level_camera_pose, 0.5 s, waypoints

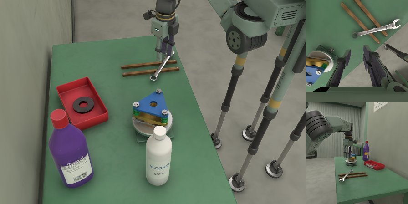R 49 665 859, 0 100 -1, 61 1 79, 35. Base. Camera 816, 1 73 68, 100 -2 0
R512666465500600499561501579035 B500500500

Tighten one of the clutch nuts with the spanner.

R516679491500600500600500508035
